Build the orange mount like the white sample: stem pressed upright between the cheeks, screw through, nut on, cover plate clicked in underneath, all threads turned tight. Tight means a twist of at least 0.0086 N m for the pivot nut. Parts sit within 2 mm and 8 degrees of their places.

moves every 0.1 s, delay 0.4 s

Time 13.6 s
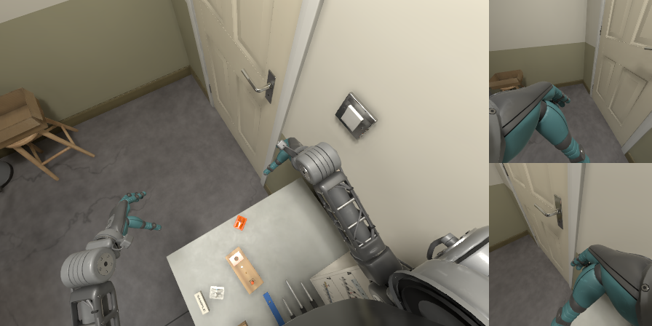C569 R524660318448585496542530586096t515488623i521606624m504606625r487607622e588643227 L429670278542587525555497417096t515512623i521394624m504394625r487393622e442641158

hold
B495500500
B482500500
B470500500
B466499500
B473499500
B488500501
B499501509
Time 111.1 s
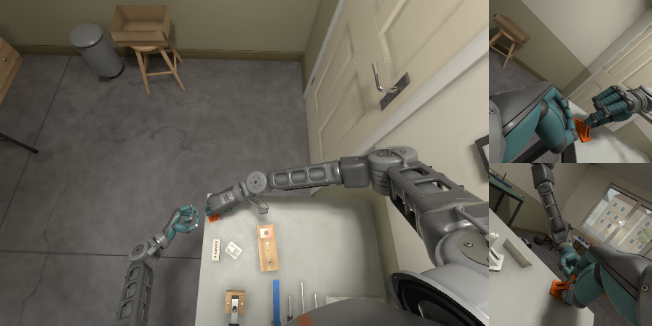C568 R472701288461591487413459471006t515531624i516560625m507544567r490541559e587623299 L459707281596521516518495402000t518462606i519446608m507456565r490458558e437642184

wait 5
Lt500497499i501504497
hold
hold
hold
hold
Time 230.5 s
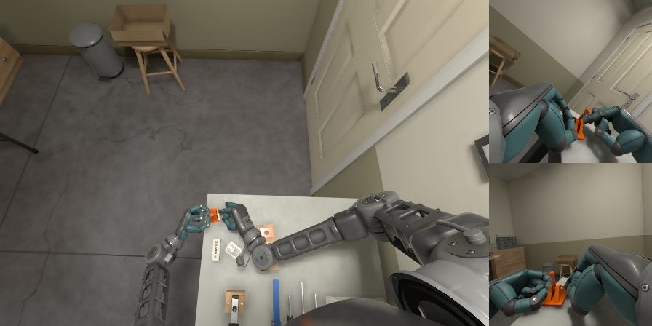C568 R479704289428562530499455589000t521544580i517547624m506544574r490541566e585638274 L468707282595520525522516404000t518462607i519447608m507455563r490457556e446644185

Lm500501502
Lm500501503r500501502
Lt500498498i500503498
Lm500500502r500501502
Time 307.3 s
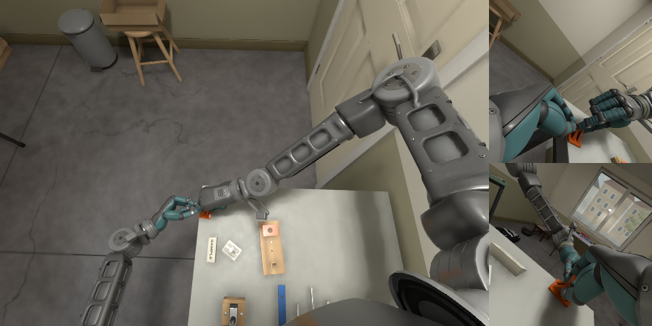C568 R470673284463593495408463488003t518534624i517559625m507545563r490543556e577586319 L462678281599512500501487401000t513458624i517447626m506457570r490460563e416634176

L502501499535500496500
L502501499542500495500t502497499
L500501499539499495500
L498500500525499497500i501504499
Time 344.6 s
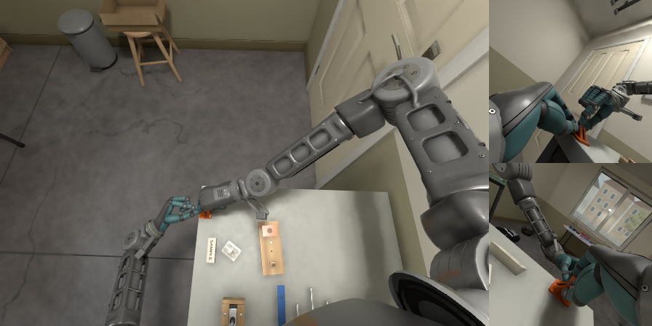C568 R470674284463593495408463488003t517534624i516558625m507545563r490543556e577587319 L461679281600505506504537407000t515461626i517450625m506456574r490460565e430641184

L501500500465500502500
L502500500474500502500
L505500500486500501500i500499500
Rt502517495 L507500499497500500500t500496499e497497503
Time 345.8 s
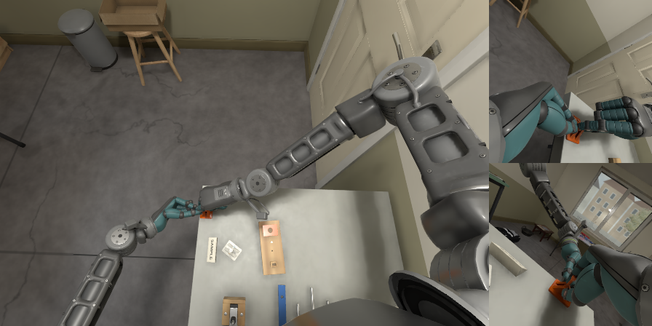C568 R470674284463593495408463488003t516534624i516558625m507545563r490543556e577586319 L462679281599515498504460408000t514462626i517453624m506456572r490460564e407628177

L505502499538499497500m500500502r500500502
L504502500535499497500m500500502
L500502500522499498500t500494499i500501500m500500502r500500502
L497502501505499499500t499494498i500502499m500500501r500500501
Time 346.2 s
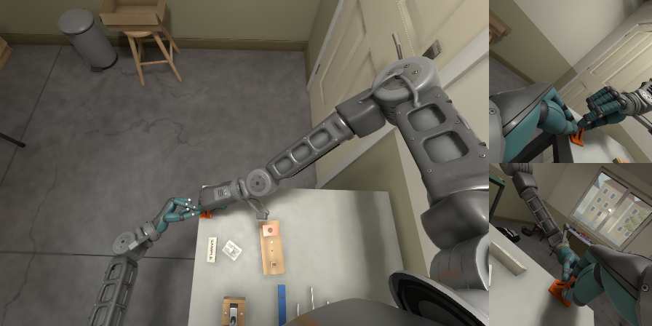C568 R470674284463593495408463488003t516534624i516558625m507545563r490543556e577586319 L461678281599509504504509400000t514462626i517453624m506456571r490460563e423638176

L494501500480500501500t499494498m500500499r500500499e484495479
L494501499459500503500i501504499e467488461
L494501498452500504500m500500498r500500498e457480464
L496500500452499504500e452473480
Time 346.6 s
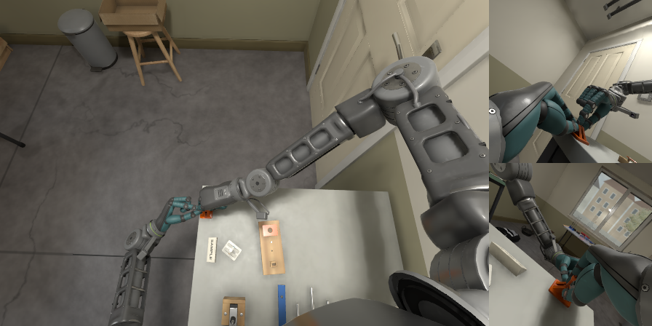C568 R470674285463593495408463488003t516534624i516558625m507545563r490543556e577586319 L461678281600503507505551414000t516460625i517449626m506457573r490460565e433642188

L498501502454499503500m500500499e451468496
L498502501457499503500t501495499i500503499
L498502500470499502500
L499500500486499501500t501495498
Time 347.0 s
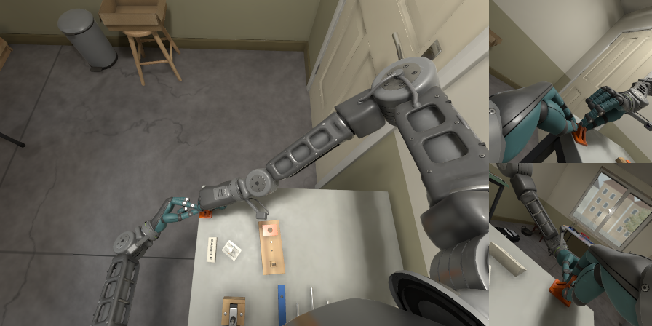C568 R470674284463593495408462488002t515534624i516559625m507545563r490543556e577586319 L459679281599510503503506400000t514459625i517448626m506456572r490460564e421638177

Lt501496499i500501500m500500501
Lr500500501
Lt501495498i501502499
hold
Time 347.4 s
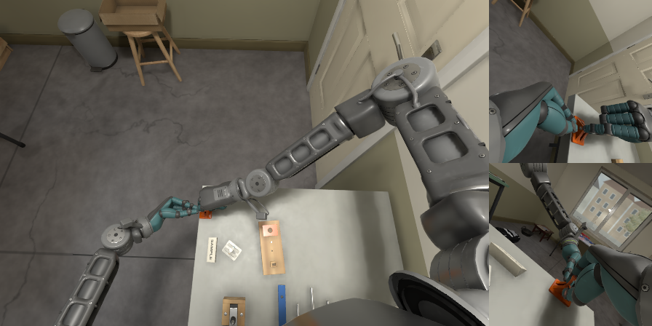C568 R470674284463593495408462488002t516534624i516559625m507545563r490543556e577587319 L458680281599515497505449414000t514460625i517449625m506456571r490460563e403625179

Lr500500499
L501500500m500500499
hold
Lm500500499r500499499
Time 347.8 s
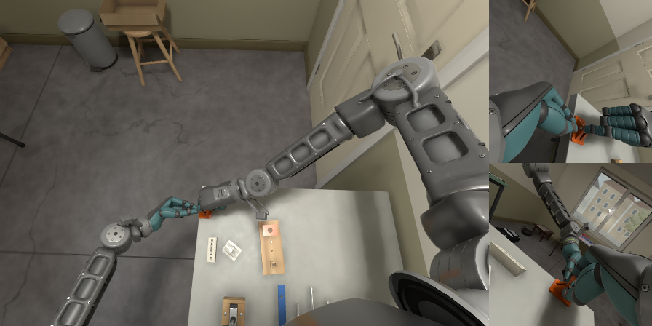C568 R470674284463593495408462488002t516535624i516559625m507545563r490543556e577587319 L458680281599515497506448415000t514460625i517448626m506456572r490460564e403625179

Lm500500499
hold
L502500500498501498500
L505500499491502494500
L508500499487502491500
L509500499491501494500
L509500499500500498500
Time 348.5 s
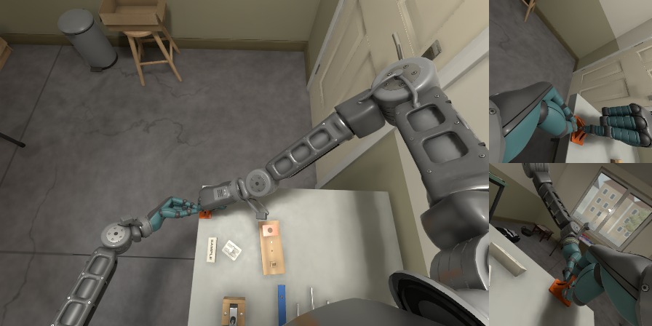C568 R470674284463593495408462488002t516535624i516559625m507545563r490543556e577587319 L458680281599515497505448415000t514459624i517448626m506456570r490459562e403625180

L506500499513500499500
L505500499524500499500i501504499
L505500499530500499500t501496499i501505498
L504500499532500498500i500502499
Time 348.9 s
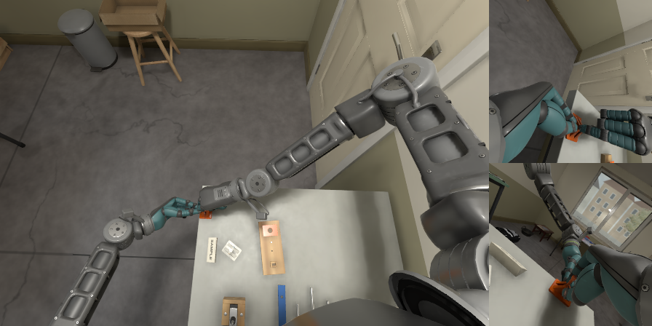C568 R470674284463593495408462488002t516535624i516559625m507545563r490543556e577587319 L461679281600505494498437422000t514460624i517449625m506456570r490459562e404625182

L502500500534500498500t501496499i500505498
L502500500535500498500e531518508
L502500499536499499500
L502500499537499499500t501495500
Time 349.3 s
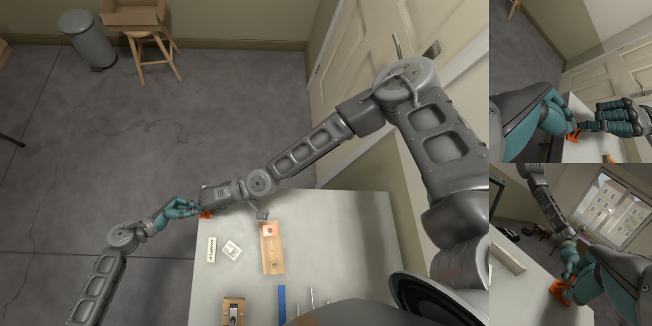C568 R470674284463593495408463488003t516534624i516558625m507545563r490543556e577586319 L462679281600506495498462408000t514458624i518450625m506456570r490459562e411631179

L502500499537500498500
L501500500534500498500
L499500500521500499500t501496498i500503499
L497501500502500500500
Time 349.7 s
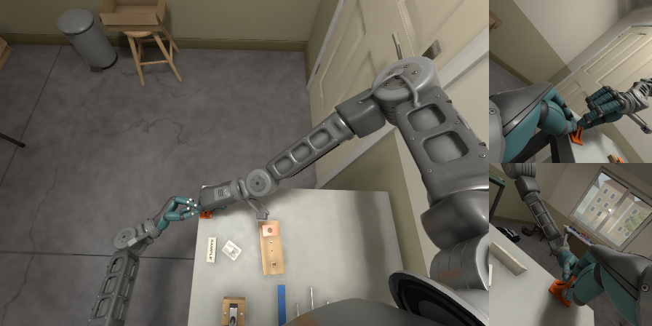C568 R470674284463593495408463488003t516534624i516558625m507545563r490543556e577586319 L462679281600505498497511401000t514458624i517450625m506456570r490459562e423639181

L496501500475500502500e483496475
L497502499455500503500i500504499e468490459
L498501498448500502500
L500501499449500502500
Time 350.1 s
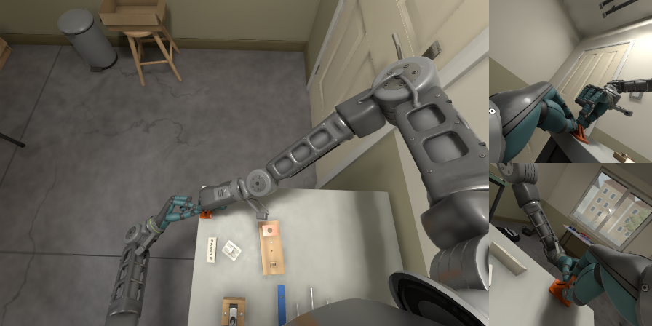C568 R470674284463593495408463488002t516534624i516558625m507545563r490543556e577586319 L461678281600503500498552415000t515458625i517449625m506456570r490459562e432641193

L501500501451500502500
L501501500453499502500
L502501499463499502500e468475511
L505500499481499501500
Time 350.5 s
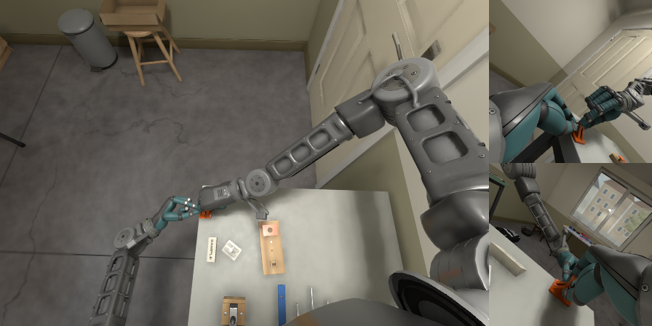C568 R470674284463593495408462488002t515534624i516559625m507545563r490543556e577587319 L460679281600505497497502400000t514459625i517448626m506456570r490459562e421637181

L507500499500500500500i501503499
L506500499516500499500t501495498
L505500500526500498500t501496499i501504498
L504500500531500498500
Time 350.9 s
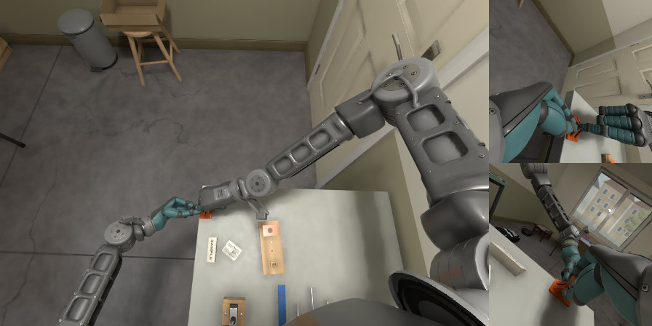C568 R470674284463593495408462488002t515534624i516559625m507545563r490543556e577587319 L461679281600505494498441419000t514460625i517449625m506456570r490459562e405626182

L503499500533500498500t502495499i501505498
Rt504517494 L503499500535500498500i500505499
L503499499536500498500t502495499
L502500499536499498500e530515517
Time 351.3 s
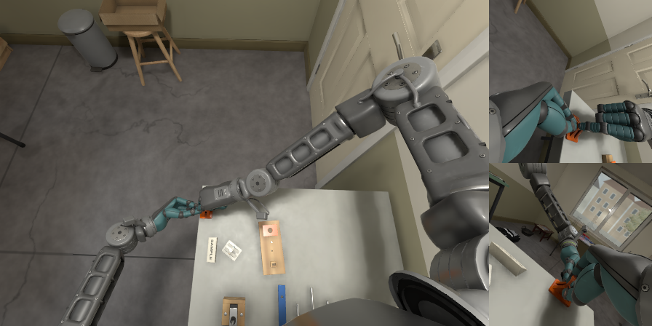C568 R470673284463593495408463488003t516534624i516558625m507545563r490543556e577586319 L462679281600506495498454411000t514458624i517450625m506456570r490459562e408629180

L502500499537499498500
L502500499538500498500
L501500499531500498500t501496499i500502500
L498500500517499499500t500495499i501505498
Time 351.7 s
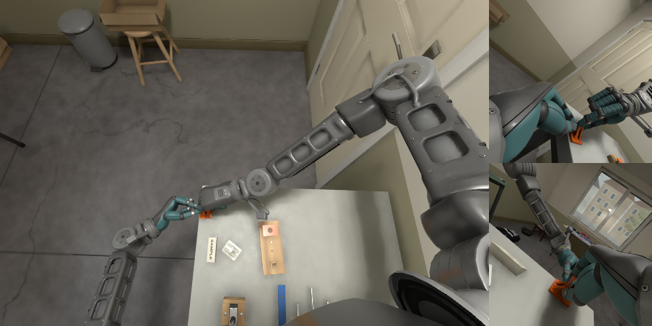C568 R470673284463593495408463488003t516534624i516558625m507545563r490543556e577586319 L462679281600505497497502400000t513458624i517450625m506456570r490459562e422638180

L496501500494500500500
L495501500467500501500t500498499i500499500m500500501r500501501e479495468
L497502499451500502500t500497499m500500502r500501502e466489458
L498501498449500502500m500500503r500501503
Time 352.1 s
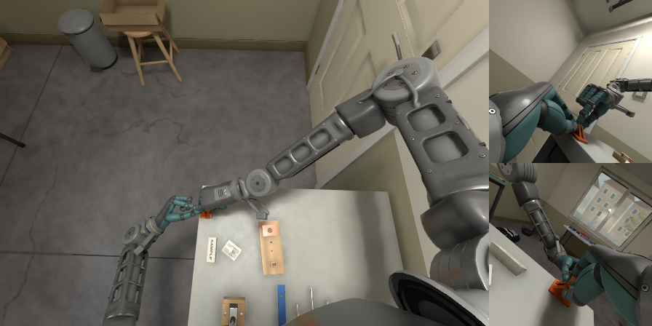C568 R470674284463593495408463488003t516534624i516558625m507545563r490543556e577586319 L462679281600504499498549413000t515458625i517450625m506456570r490459562e431641192

L500500500451499502500r500500502
L501500501452499502500
L502501499454499501500m500500501r500500501e460469510
L503500499468499501500
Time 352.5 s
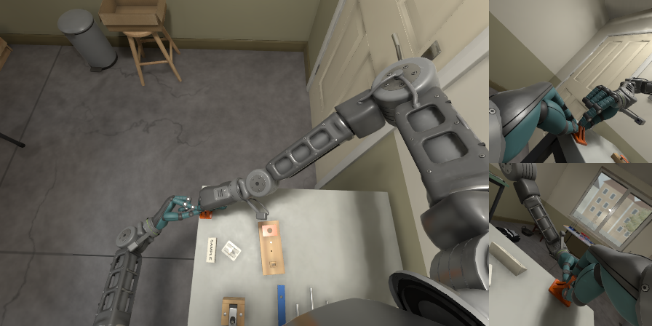C568 R470674284463593495408462488002t516534624i516558625m507545563r490543556e577587319 L460679281600505497496505400000t515461626i517450625m506457572r490460564e419637180

L506500500
L507500499505500500500t501492498i501504499
L505500499519500499500m500500498r500500498
L504500499528500498500t501493498i500503499
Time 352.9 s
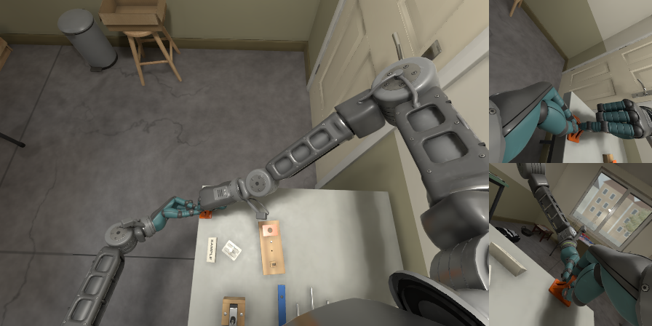C568 R470674284463593495408462488002t516534624i516558625m507545563r490543556e577587319 L461679281600505494498442419000t515462626i517450625m506457574r490460566e404625182

L503499500532500498500m500500497r500499498
L503499500534500498500r500499498
L503500499534500498500
L503500499524500498500
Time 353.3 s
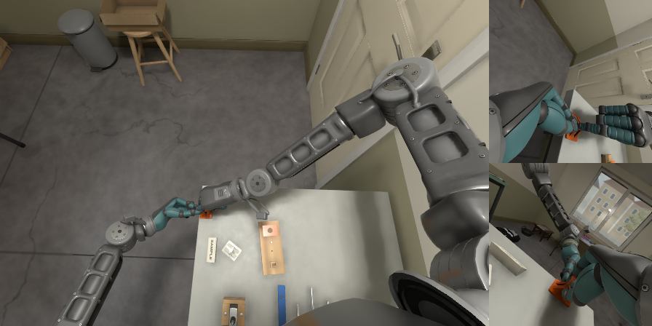C568 R470674284463593495408463488003t516534624i516558625m507545563r490543556e577587319 L462679281600506495499448415000t514460625i518452625m506456574r490460565e406627180

L503501499511499499500
L503501499
hold
L503500499501500499500
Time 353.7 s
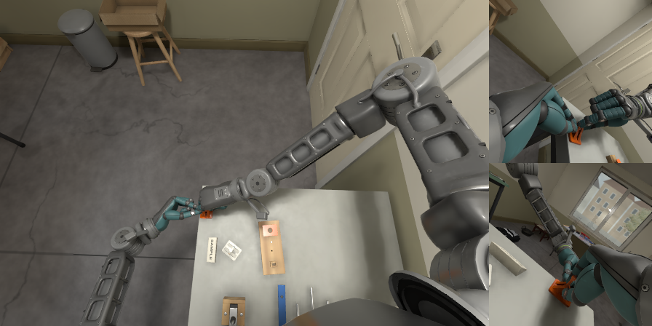C568 R470674284463593495408463488003t516534624i516558625m507545563r490543556e577586319 L462679281600506497497492400000t514460625i517451625m506456571r490459563e419636179

L503500499512500499500
L503500499527500499500
Rt504518494i503480492 L503500499535500498500e523510527
L503500499537500498500
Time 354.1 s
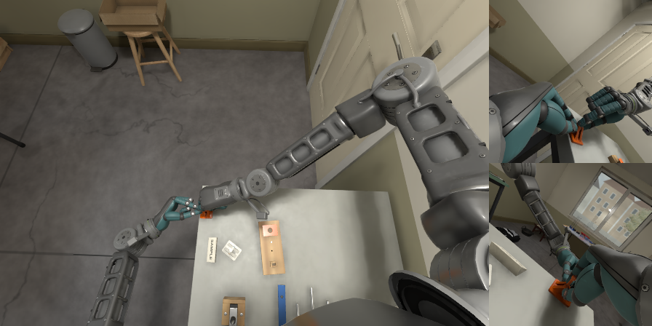C568 R470674284463593495408463488003t516534624i516558625m507545563r490543556e577586319 L462679281600505498498501400000t514460625i517451625m506456571r490459563e421638180

L500501500527500498500t501497499i500499500
L497501500t500493498i501505498m500500501r500500501
L496501500486499500500
L496501499461500502500m500500499
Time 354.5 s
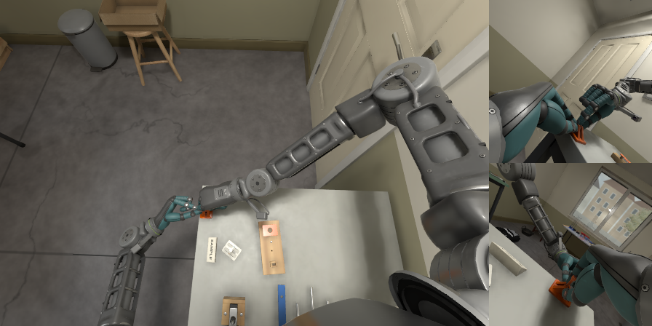C568 R470674284463593495408463488003t516534624i516558625m507545563r490543556e577586319 L462679281600504499497538407000t515460625i517450625m506456571r490459562e428640186

L498502497449500502500t500496499i500498501m500500501e464486459
L499501499449499502500t500496499m500500502r500501501
L500500500451499502500r500501502
L502500500452500502500t500494498i500503499
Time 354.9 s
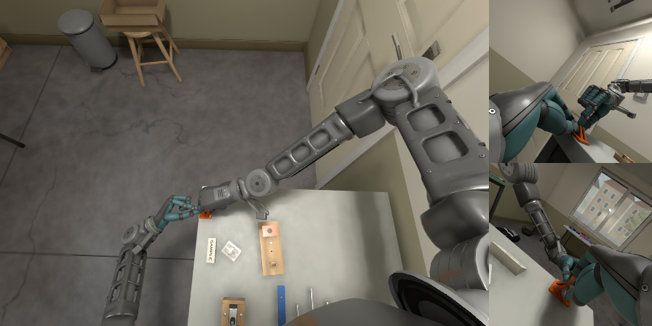C568 R470674284463593495408463488002t516534624i516558625m507545563r490543556e577586319 L461679281600504499497537407000t515461625i517451625m506457571r490459563e430641191

L502501500457500502500
L504501500474499501500m500500499r500500499
L507500499492499500500t501497499i500501500e493494504
L506500499510500499500t501494499i501505498
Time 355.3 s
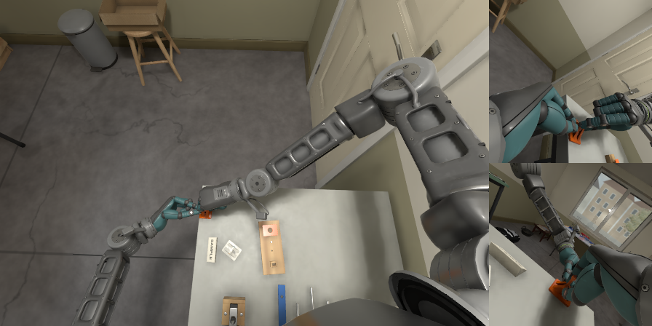C568 R470674284463593495408462488002t516535624i516559625m507545563r490543556e577587319 L461679281600505495497465406000t515460625i517448626m506457573r490460565e413633179

L505499499523500499500
L504500499529500498500m500500499r500499499
L504500499532500498500t502495499i500502500
L504500500534500498500
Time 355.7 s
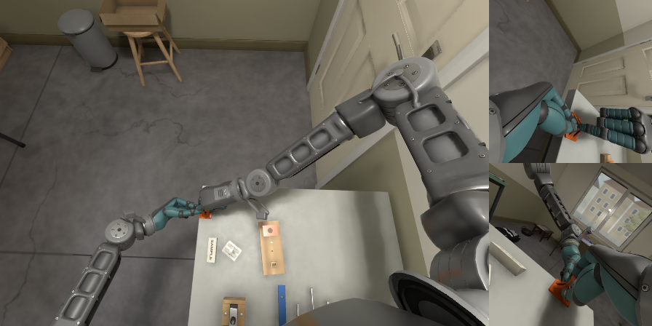C568 R470674284463593495408463488002t517534624i516558625m507545563r490543556e577587319 L462679281600505494499439420000t514459625i517450625m506456572r490460564e404625182

L504500499535500498500t501495498
Rt502517494i504480491 L504500499537499498500t501495498i501506498
L504500499537499498500t500496498i500502499
L503500499537500497500t501496499
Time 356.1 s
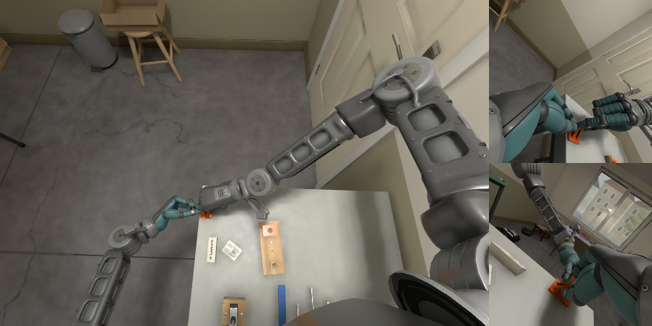C568 R470674284463593495408463488002t517534624i516558625m507545563r490543556e577586319 L461679281600506496497477403000t514459625i517450625m506456571r490459563e413632179

Ri496479490 L501500500535500498500t501494499i501504499e519504535
L498500500523499498500m500500499r500500499
Rt506517494 L495500500505499499500t499494498i500503499
L494501499479500501500t500496498i500503499m500500501r500501500
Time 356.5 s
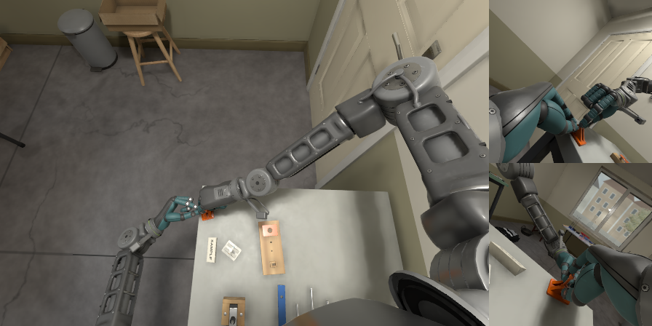C568 R470673285463593495408462489002t517534624i525557625m507545563r490543556e577586319 L462679281600505498497529404000t515460625i517451625m506456571r490459563e426640183

Rt509517494i501479490 L494502499459500502500r500500501
L494502499450500502500t500496499m500500502r500500502e463484464
L496502500449500502500e457477477
Ri504480491 L497502501451499502500t501495499e456472492
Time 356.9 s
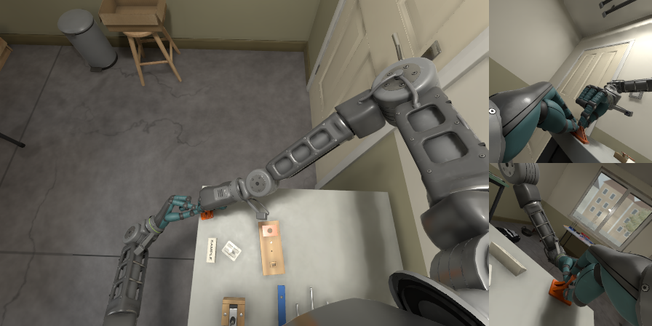C568 R470674284463593495408462488002t514535623i519558625m507545563r490543556e577587319 L461678281600504499498548412000t515459625i517449626m506456570r490459562e431641193

L497503500455499502500i500501500
Rt504516495i502479491 L497502499471499501500m500500501
Ri499477490 Li500502499
Lt501495498i501504499m499500500
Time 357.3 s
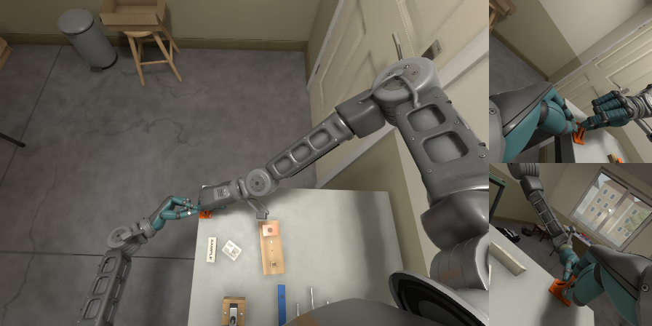C568 R470674284463593495408462488002t516535623i516559625m507545563r490543556e577587319 L459679281600506495496478403000t514461625i517449625m506457572r490459564e416635180

Lt501495498m500500499
Rt506516494i504479491 L500500500m500500498r500500499
hold
Lr500500499
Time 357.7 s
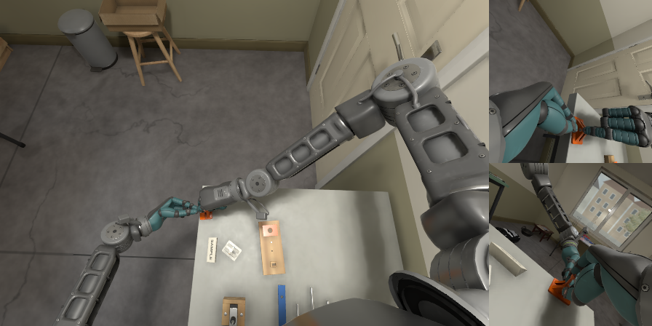C568 R470674284463593495408462488002t516535623i516559625m507545563r490543556e577587319 L458680281600505495498447415000t514459625i516448626m506457573r490459565e406627181

hold
Rt505515495
hold
Li501503499
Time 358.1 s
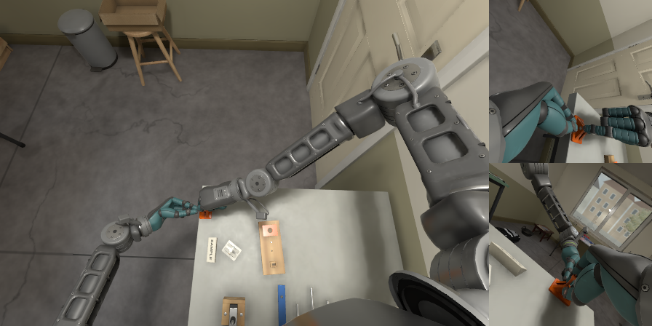C568 R470674284463593495408462488001t517536623i516559625m507545563r490543556e577587319 L458680281600505495498447415000t514459625i517448626m506457571r490459564e406627181

Lm500500499
Lt500496498i500502499
Lt500497499i499499500m500500501
Lt500498499m500500502r500500501
Lm500500502r500500502
Lt501497499m500500502
Rt504515495 Lt501496499
Li500499500
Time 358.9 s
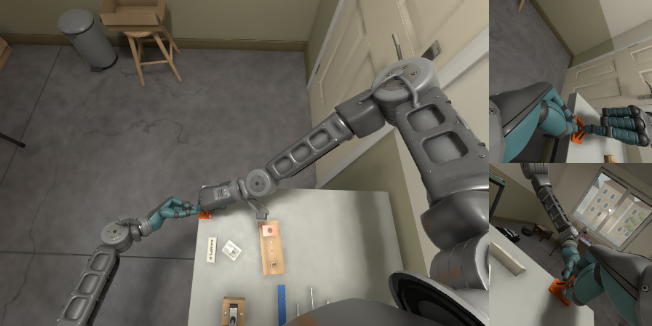C568 R470674284463593495408462488001t517536623i516559625m507545563r490543556e577587319 L458680281600505495498447415000t514461625i517450625m506457571r490459563e406627181

hold
hold
Li500498500
hold
hold
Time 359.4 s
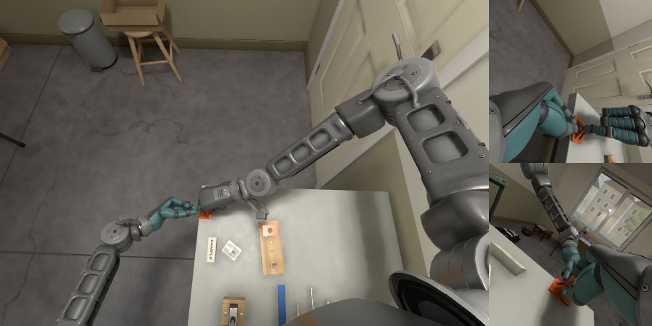C568 R470674284463593495408462488002t517536623i516559625m507545563r490543556e577587319 L458680281600505495498447415000t514462625i517450625m506457574r490459565e406627181

hold
hold
hold
hold
Lt500497499
Rt503515495i504478491
hold
hold
Lt501496499
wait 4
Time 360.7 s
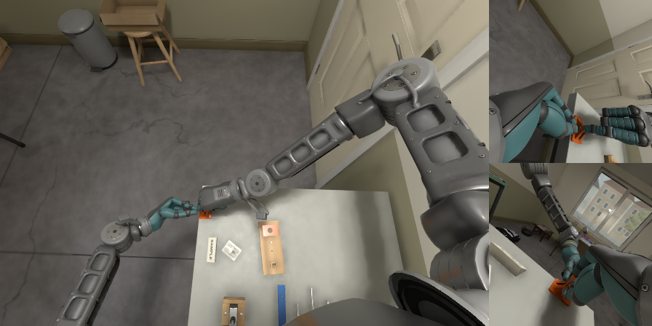C568 R470674284463593495408462488002t517535623i516559625m507545563r490543556e577587319 L458680281600505495498447415000t514462625i517450625m506457574r490459565e406627181

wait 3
R501503499t502508498i502487496
R501502499t500501500i500499500
Rt500498500i500502500
R501501499t500496500i499504500
Rt501495500i500504500
hold
Rt500499500i500502500 Lt500497499
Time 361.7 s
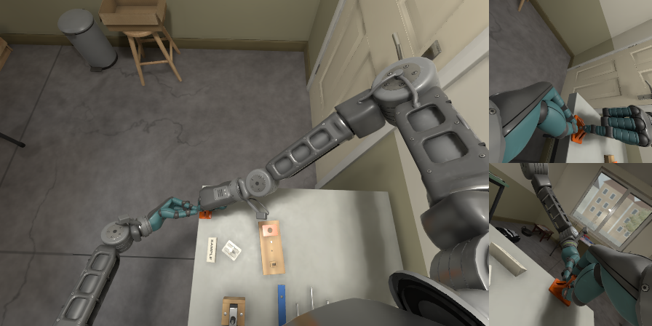C568 R470674284463593495408462488003t516534624i516560626m507545563r490543556e577587319 L458680281600505495498447415000t514462625i517450625m506457574r490459565e406627181

hold
hold
hold
hold
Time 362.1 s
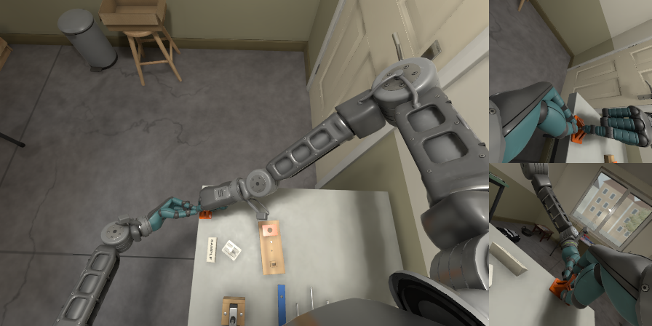C568 R470674284463593495408462488010t517530624i516564626m507545563r490543556e577587319 L458680281600505495498447415000t514462625i517450625m506457574r490459565e406627181

Lt501496499
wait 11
Lt500497499
hold
hold
hold
Lm500500499
hold
hold
hold
hold
hold
hold
hold
hold
hold
hold
Lt500496499
hold
Lt501496499
hold
hold
hold
hold
R499501499500500505500t499503501i500495500m500499511r500497510
R498502499500500509500
R501503500500500507500t499503501i500495500
R501502501t500502499i500496499
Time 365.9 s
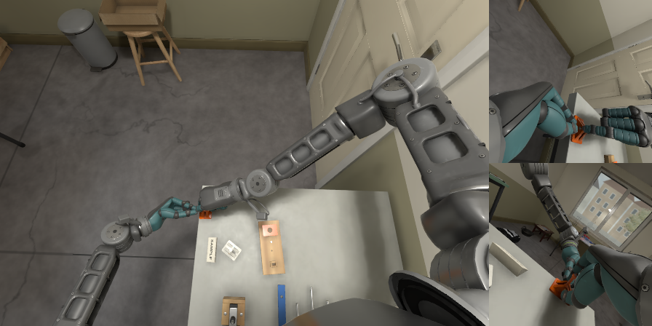C568 R470674284463593495408462488010t516530624i516565625m507545563r490543556e577587319 L458680281600505495498447415000t514462625i517450625m506457573r490459565e406627181

R500502501t501508497i502490497m500500499r500500499
R500503500t502515494i503483494m500500497r500500497
Rt502519493i503481493
Rm500500497r500500497
